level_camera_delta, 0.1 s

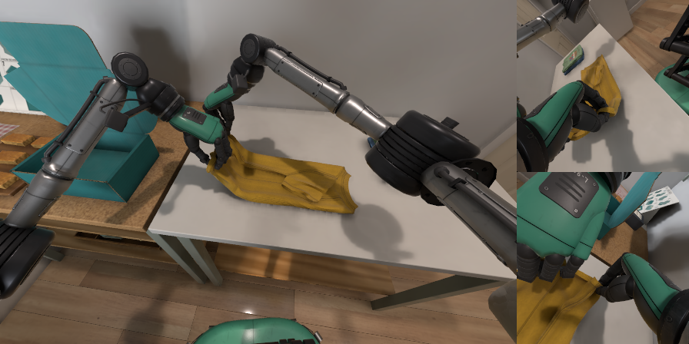R -95 319 435, 3 100 -1, -98 4 17, 0, tips 13 37 125, 17 50 125, 4 50 125, -12 47 122, -27 49 109. L -104 320 310, 4 100 0, -99 4 9, 1, tips 15 -42 122, 20 -58 125, 4 -58 125, -12 -54 121, -28 -56 109. Base. Camera 422, 1 75 66, 100 -1 0

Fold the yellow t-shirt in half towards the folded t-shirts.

R512487498500499501500t505526489i503487495m501495497r500500500l499500500 L513487498500501502499t502485494i500510496m500505498r500500500l500499500 B500500500
